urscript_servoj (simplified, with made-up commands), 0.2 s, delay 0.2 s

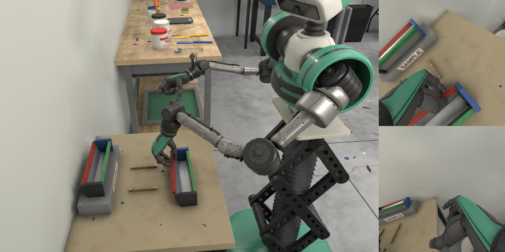R joints -10 37 11 114 61 -44 44, 491 -274 141, 34 75 -56, 91 -42 -1, 57, tips 14 -2 125, 15 95 126, 6 44 74, -10 40 66, -22 39 59. L joints 49 21 -55 84 42 -86 41, 495 47 49, -40 -1 -92, -91 12 39, 6, tips 15 -34 124, 20 -56 126, 4 -55 125, -13 -53 122, -28 -52 110. Torso joints 351. Base. Camera 498 999 813, -7 -84 -55, -100 9 -2
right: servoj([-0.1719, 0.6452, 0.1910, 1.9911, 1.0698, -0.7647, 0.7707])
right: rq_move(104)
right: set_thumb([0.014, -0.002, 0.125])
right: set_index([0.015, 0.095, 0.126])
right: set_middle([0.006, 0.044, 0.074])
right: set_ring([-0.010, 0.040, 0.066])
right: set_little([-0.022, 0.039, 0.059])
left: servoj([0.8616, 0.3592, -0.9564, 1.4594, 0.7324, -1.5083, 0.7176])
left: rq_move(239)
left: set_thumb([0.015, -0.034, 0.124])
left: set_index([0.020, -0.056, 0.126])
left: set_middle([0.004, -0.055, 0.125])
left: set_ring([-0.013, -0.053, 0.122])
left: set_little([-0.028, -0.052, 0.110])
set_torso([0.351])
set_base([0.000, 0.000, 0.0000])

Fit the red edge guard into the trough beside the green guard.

right: servoj([-0.1725, 0.6454, 0.1916, 1.9917, 1.0708, -0.7647, 0.7703])
right: set_thumb([0.015, -0.002, 0.125])
right: set_ring([-0.010, 0.041, 0.066])
right: set_little([-0.021, 0.039, 0.060])
left: servoj([0.8558, 0.3350, -0.8976, 1.3649, 0.8334, -1.5224, 0.6890])
left: rq_move(255)
left: set_thumb([0.016, -0.047, 0.119])
left: set_index([0.020, -0.047, 0.123])
left: set_middle([0.004, -0.051, 0.124])
left: set_ring([-0.013, -0.050, 0.121])
